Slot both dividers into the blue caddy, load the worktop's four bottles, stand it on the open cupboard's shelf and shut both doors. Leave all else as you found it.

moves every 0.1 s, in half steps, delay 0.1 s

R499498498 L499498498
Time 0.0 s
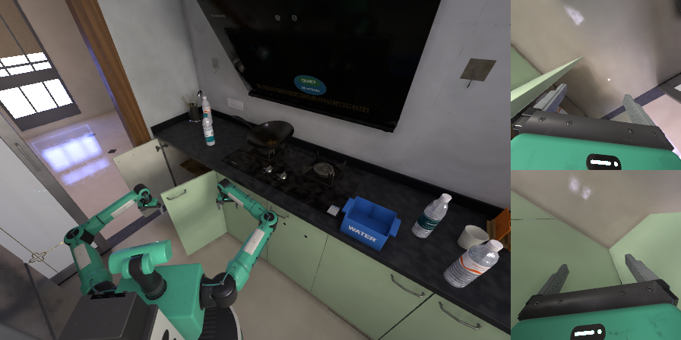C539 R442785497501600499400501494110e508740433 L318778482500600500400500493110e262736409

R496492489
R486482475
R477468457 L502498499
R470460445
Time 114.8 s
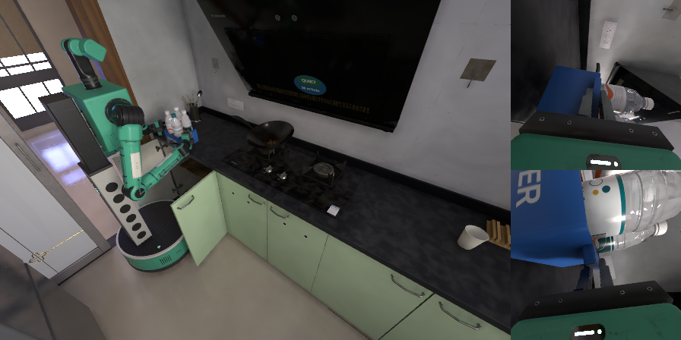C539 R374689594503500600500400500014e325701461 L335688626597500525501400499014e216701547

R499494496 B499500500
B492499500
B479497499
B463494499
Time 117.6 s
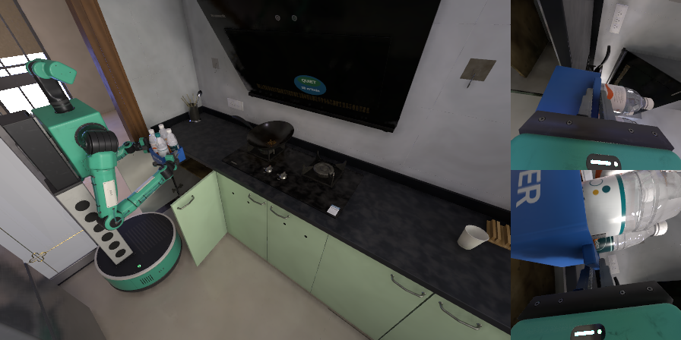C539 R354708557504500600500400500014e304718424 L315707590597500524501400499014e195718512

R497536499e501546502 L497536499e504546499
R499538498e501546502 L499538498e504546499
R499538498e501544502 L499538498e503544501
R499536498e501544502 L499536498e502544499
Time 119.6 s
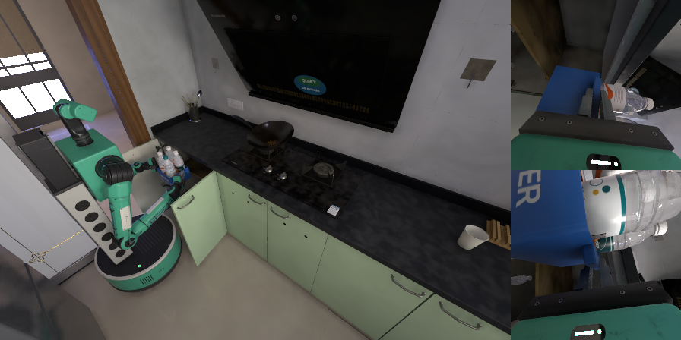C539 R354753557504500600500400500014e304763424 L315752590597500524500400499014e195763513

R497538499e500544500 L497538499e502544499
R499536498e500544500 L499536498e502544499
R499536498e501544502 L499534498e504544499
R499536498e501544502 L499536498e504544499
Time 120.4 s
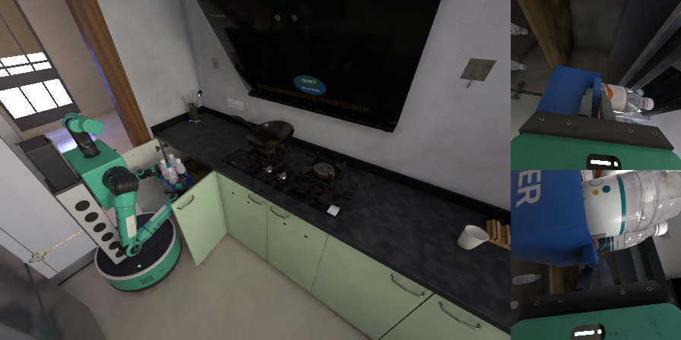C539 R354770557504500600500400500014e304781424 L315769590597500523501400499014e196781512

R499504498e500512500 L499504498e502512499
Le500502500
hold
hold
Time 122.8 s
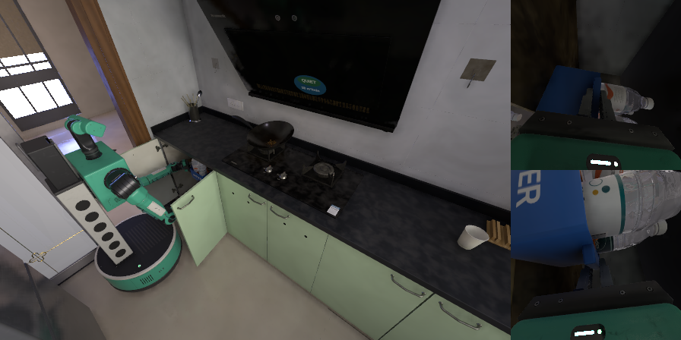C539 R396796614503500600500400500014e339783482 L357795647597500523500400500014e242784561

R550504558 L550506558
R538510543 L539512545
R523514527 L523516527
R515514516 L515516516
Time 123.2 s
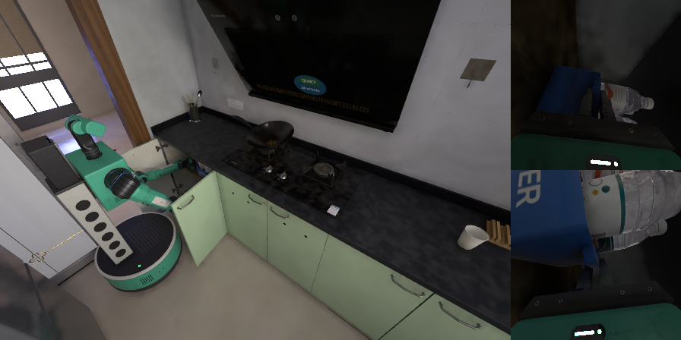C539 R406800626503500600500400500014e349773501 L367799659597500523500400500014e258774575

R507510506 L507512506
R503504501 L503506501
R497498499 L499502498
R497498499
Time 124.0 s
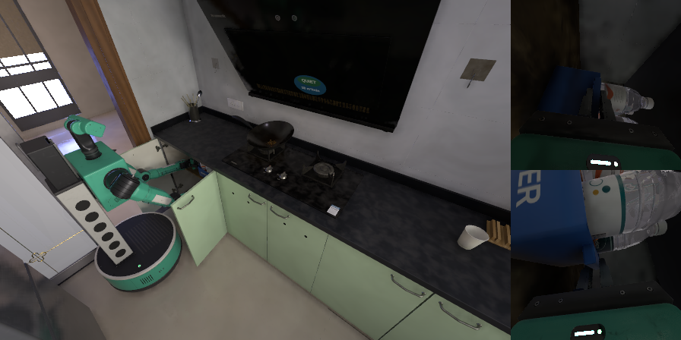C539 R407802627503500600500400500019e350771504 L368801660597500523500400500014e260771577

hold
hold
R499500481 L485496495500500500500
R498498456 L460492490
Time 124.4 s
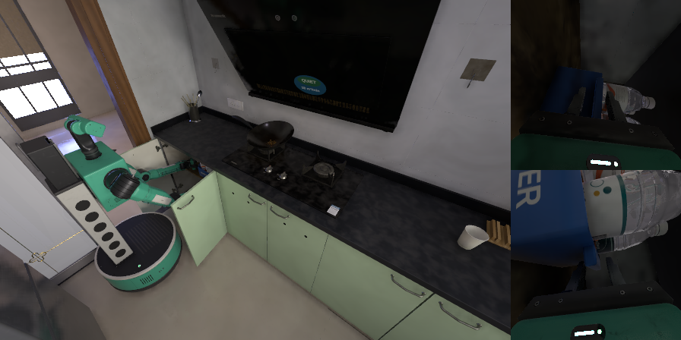C539 R407802627504500600500400500040e350771504 L368802659597500524500400499040e260772576

R488492430500498500500 L432488475
R469484413 L419480452500502500500
R449478406 L418476431e408550428
R435476409e448546392 L423472418e411544421
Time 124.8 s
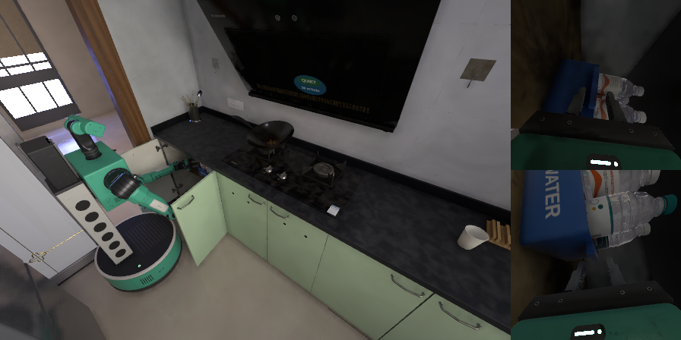C539 R401800610503501600500400501040e342782484 L352799650597501523501400500040e242782565

R432474413e449536395 L428472414e414534422
R430472413e449526400 L428472414e414524426
R428472414e447518402 L430472413e416516425
R431472415 L430470413e417510425
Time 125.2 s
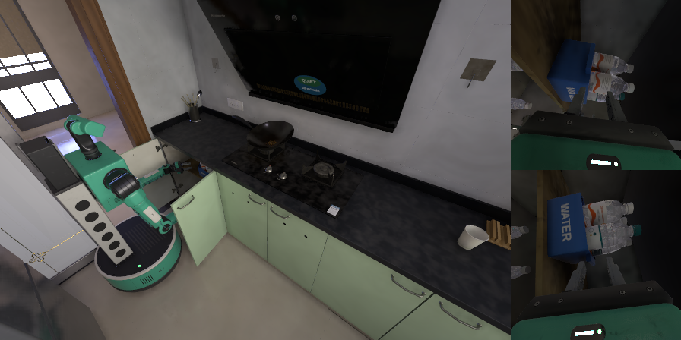C539 R389795594503501600500400501040e334787467 L339794635597501523501400500040e228787553

R431472415 L430470413e420504426
R429472416 L430472413e421498423
R431474415 L430472413e425492422
R431474415 L430472413
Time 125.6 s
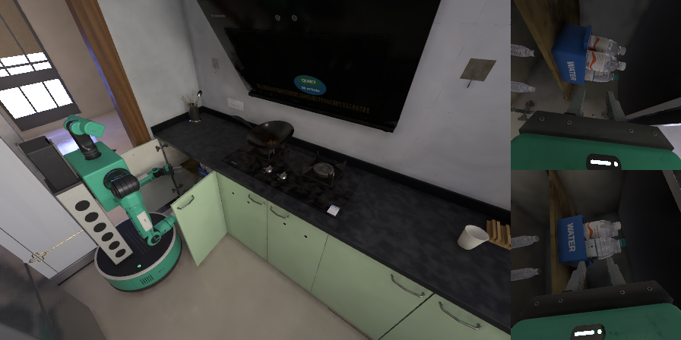C539 R375790576504501600500400501040e323788447 L324789617597501523501400500040e211788537

R437474421 L437474421
R447478435 L447478435
R465486458 L464486456
R484494480 L484492480
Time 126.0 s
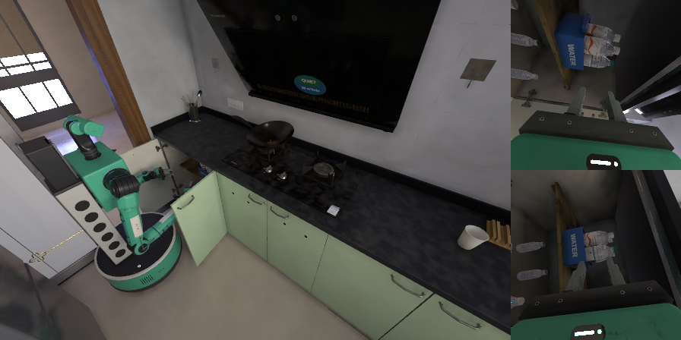C539 R362785560503501600500400501040e310785428 L311784601597501523501400500040e195784520

hold
hold
hold
L499498498
hold
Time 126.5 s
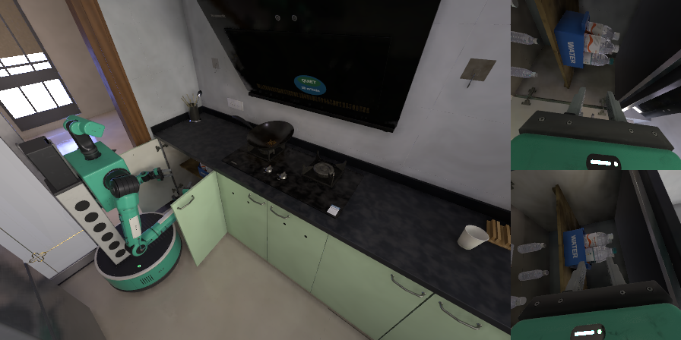C539 R362785560503501600500400501040e310784427 L311784600597500523500400500040e194784520

R501498502
hold
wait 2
R497496499 L500496500
R497490499e494492502 L500490500e503492497
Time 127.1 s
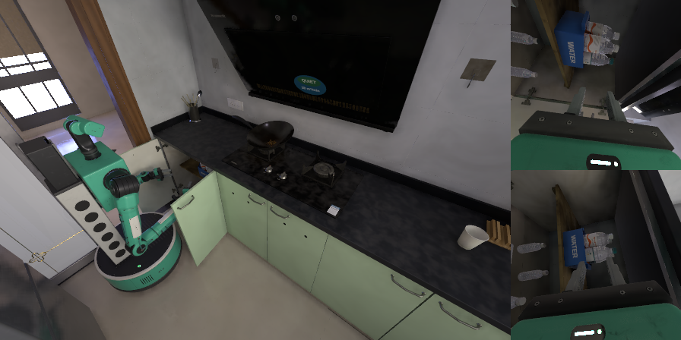C539 R362785560503501600500400501040e310785428 L311784600597500523500400500040e194784520

R499482498e497482503 L499480498e503482497
R499470498502500499500e499472503 L499470498e501470497
R499462498e500464500 L499464498e500462500
R500454500e501458502 L500454500e500458500
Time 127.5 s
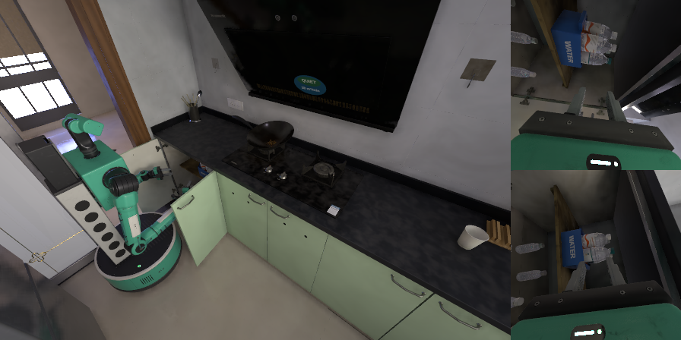C539 R362780560503500600500400500040e310779428 L311779600597500523500400500040e195778519

R500448500e504456499 L499446498e498456501
R500446500e504456499 L497444499e497456503
R499448498e504456499 L497450499e496456501
R499452498e502456499 L500454500e498456501
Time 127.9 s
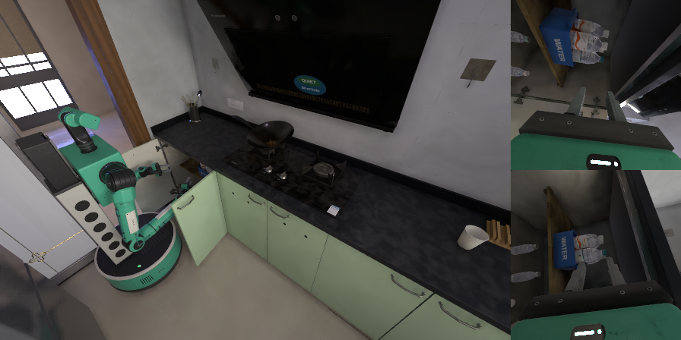C539 R362770560503500600500400500040e310770428 L311768600597500523500400500040e194769520

R497454499e500456500 L500454500e500456500
R497454499e498456501 L499454498e500456500
R499456498e498458501 L499456498e501456497
R499456498e500458500 L499456498e500458500
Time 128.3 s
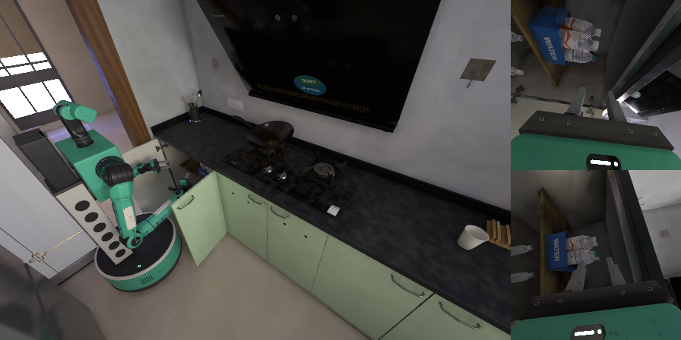C539 R362761560503500600500400500040e310763428 L311760600597500523500400500040e194762520

R500456500e501458502 L500458500e500458500
R500454500e500458500 L499454498e500456500
R499456498e500456500 L499456498e501456497
R499454498e500456500 L499454498e500456500
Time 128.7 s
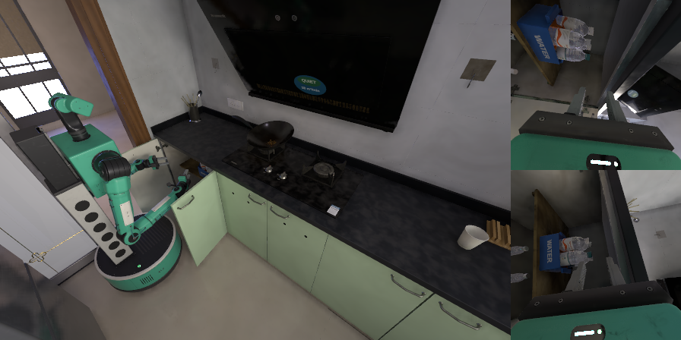C539 R362753560503500600500400500040e310754428 L311751600597500523500400500040e194753520

R499456498e500456500 L498456501e500456500
R499456498e500456500 L498456501e500456500
R499456498e500456500 L499456498e500456500
R499454498e500456500 L499454498e500456500
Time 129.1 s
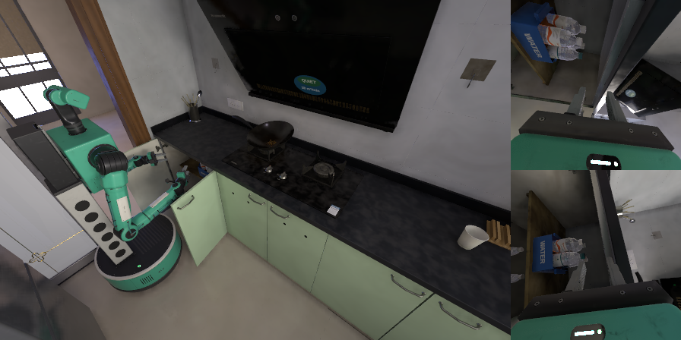C539 R362742560503500600500400500040e310743428 L311741600597500523500400500040e194742520

R497454499e501456502 L499454498e499456498
R497454499e500456500 L499454498e500456500
R499454498e501456502 L499454498e500456500
R499456498e501456502 L499456498e499456498
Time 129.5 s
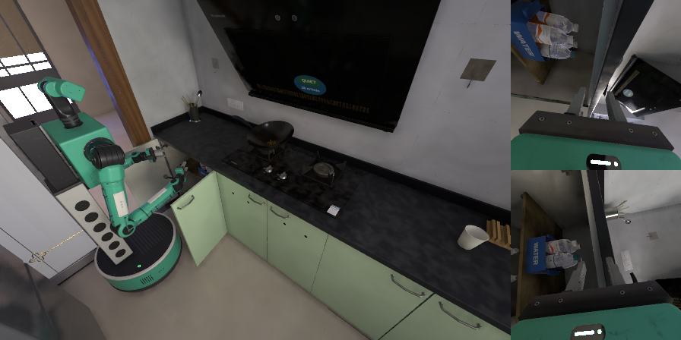C539 R362734560503500600500400500040e310736428 L311733600597500523500400500040e194735520

R500454500e501456502 L499454498e500456500
R500454500e501456502 L499454498e500456500
R499456498e498456501 L497458499e501456497
R497466499e496456501 L497466499e503456497
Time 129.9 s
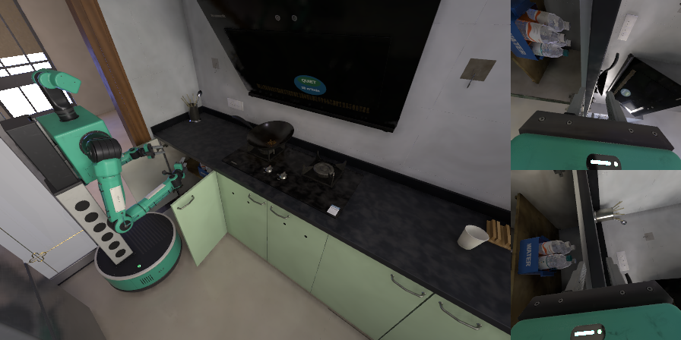C539 R362725560503500600500400500040e310727428 L311724600597500523500400500040e194726520

R497476499e496466501 L499474498e503466497
R499484498e498480501 L499484498e502480499
Re500496500
R499496498
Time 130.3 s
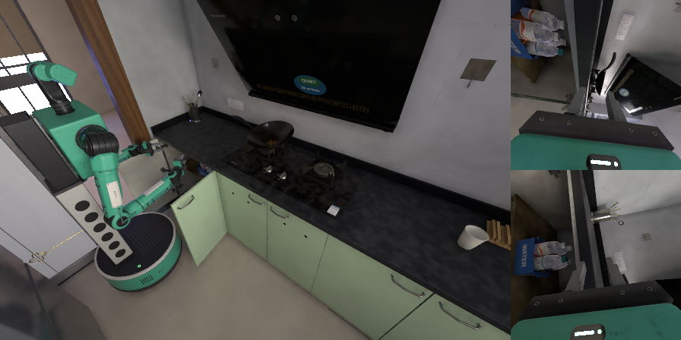C539 R362720560503500600500400500040e310720428 L311719600597500523500400500040e195719519

hold
hold
hold
R519506460479500502460e531488458 L499502475517516515460
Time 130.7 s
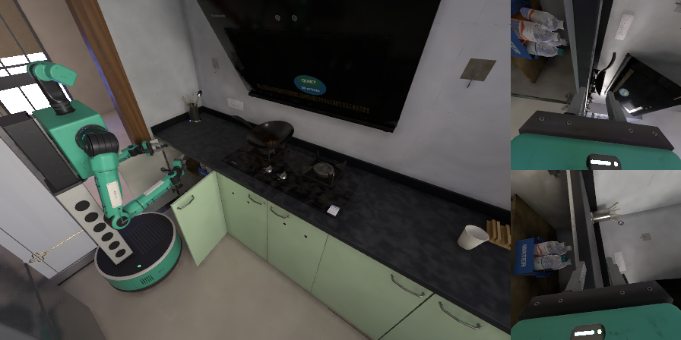C539 R362720560503500600500400500040e310720428 L311719600597500523500400500040e195719519

R536512422456498504500e547478428 L498508451532534528500
R547514400446500504500e543474428 L497512441540542536500
R550516401446502504500e534480448 L491514443538542537500
R554516402446502504500e544482457 L473514457539542539500
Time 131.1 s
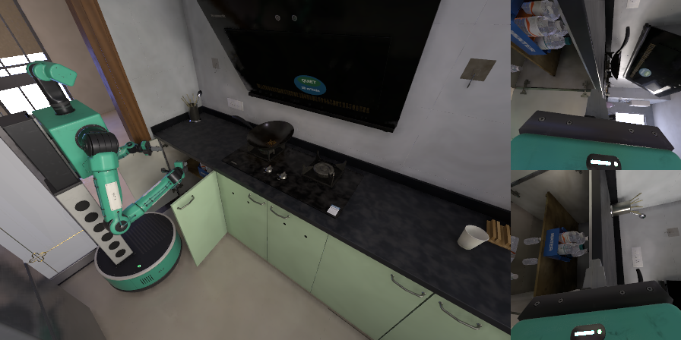C539 R371723542503534594502406534000e318715415 L311721590598521499520406472000e184716533

R556512401445500506500e561480459 L452510469540544536500
R559508402445500506500 L426508486540544536500
R562504405446500504500 L406506500540542536500
R568502409452500503500 L394504509538542537500
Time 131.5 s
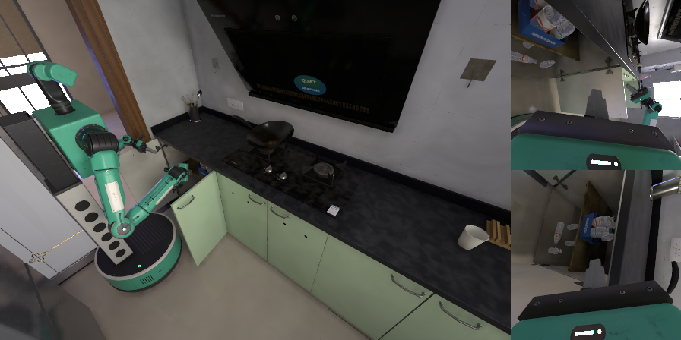C539 R383725522502567574506426567000e333710407 L297723586585548481529425440000e169707552

R572500414458500503500 L389504513538544537500
R580498424473500502500 L386506516540544536500
R583502436 L384504517540544536500
R570522449 L384502517539542539500e439402560
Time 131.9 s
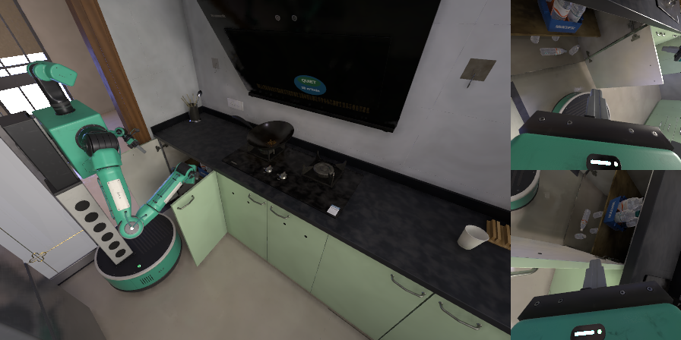C539 R400725507501580559507441580000e348702401 L274725590562575476523453415000e153688568

R550544463 L383502519539542539500
R523566482 L383502519540542536500
R500574500 L385500523540542536500
R473550515504502500500 L384500528537540535500
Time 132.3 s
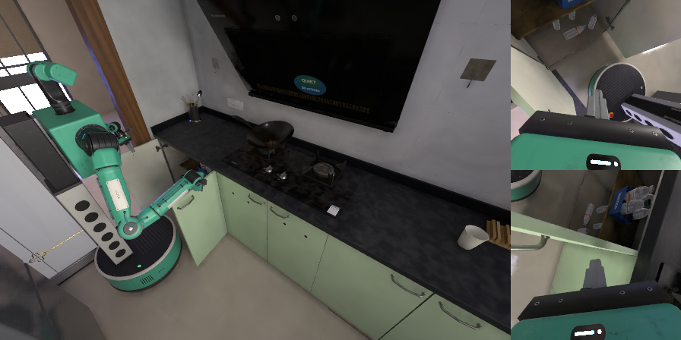C539 R406738503500580560507441580000e346703400 L250725594533593486504484401000e142665577

R456518525509502501500 L386500533531536531500e462408502
R449500530513504501500 L395500545521524520500e464444467
R453496533518504502500 L406502557511510511500e469494435
R447496542521502505500 L423520555e482528430
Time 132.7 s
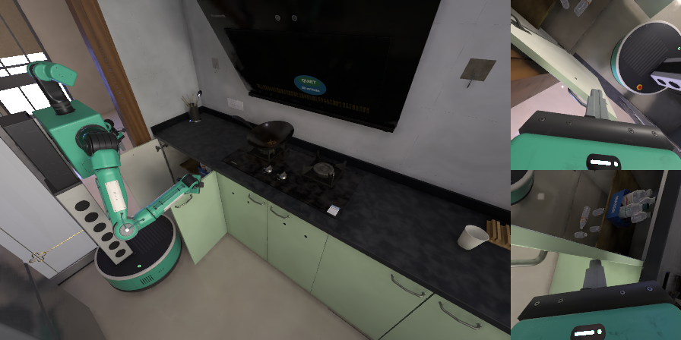C539 R397740508501575566510434574000e337707402 L228725603517599497487499401000e134654571

R451496545523502504500 L443544541e492530452
R454500554526504505500 L472568522e503522486
R457500561528504506500 L498576501500498500500e510524505
R461502566528504506500 L531552480499492496500e516536502
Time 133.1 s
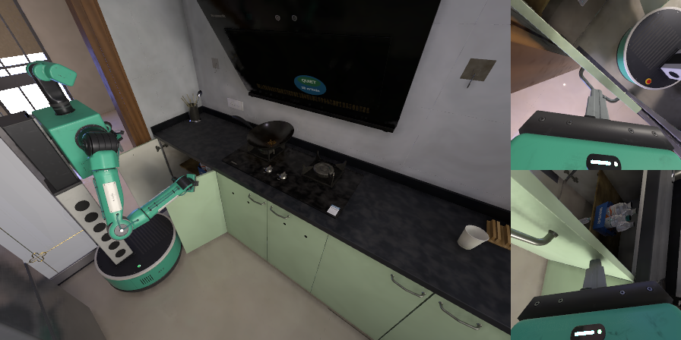C539 R388740519501562579514422561000e326711407 L221738608516599497487499401000e134659567

R467502571526504507500 L557518465496482491500
R476502571526502507500e470526555 L575498460495472482500
R486504574528502506500e479528557 L583498466494466479500
R494506573528502506500e488524558 L592498471493460475500
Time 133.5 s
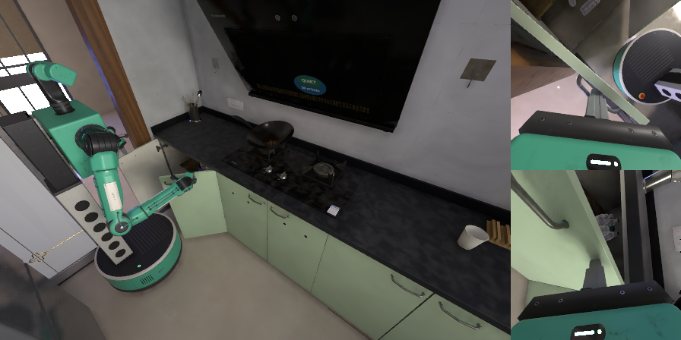C539 R383741533500548588518414547000e321715415 L233740602524597497502496400000e137667565

R498508574526502507500 L602498476492454473500
R507510568524502508500 L608498484490452469500
R511512562524502508500 L611498494490450469500
R515512556524502506500 L609500505490450468500
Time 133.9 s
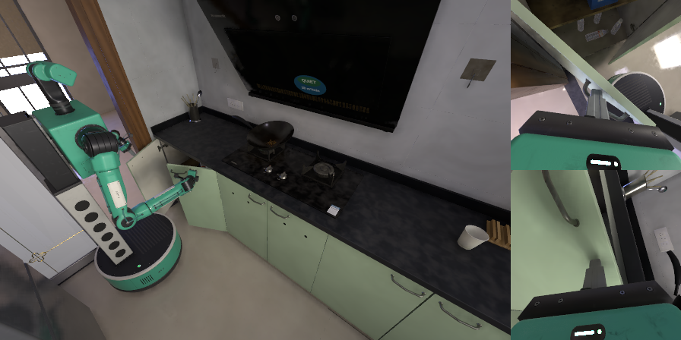C539 R383744549499528596524407527000e320721431 L257740599545589503536485408000e151691552

R518510551522502507500 L608502514492452467500
R520510541519502505500 L603504522492452467500
R518510536517500504500 L598504531493452466500
R512506519 L590506540493454466500
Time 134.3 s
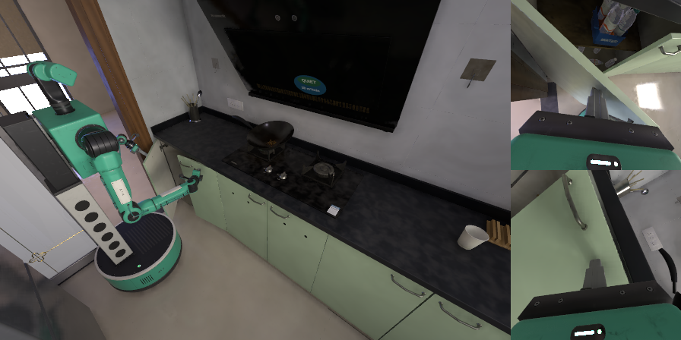C539 R386746558500515599528405515000e320723440 L277741602560578514557470424000e165705543

R501500502503500501500 L584508547493454466500
R480498476 L574508553495456465500
R463498461 L565510557496458467500
R471498468 L552512557499462468500
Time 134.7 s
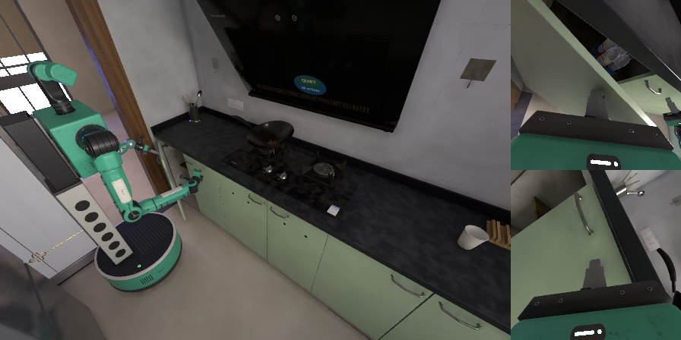C539 R385746557499513599529405512000e320723442 L294743613571563532569451446000e187717531

R489498487 L545512556499466470500
L535514551498470473500
L524512544500476478500
L512508525499486487500
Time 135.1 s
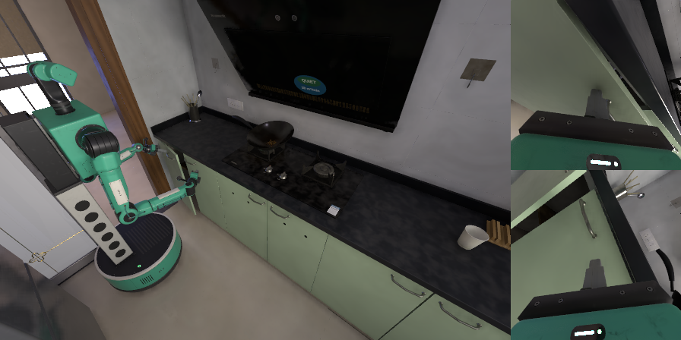C539 R382747555499513599529405513000e316722439 L304746625573548549567435464000e207722524

L498500505500494496500
L481488477
R499498498 L468482457
L476486464
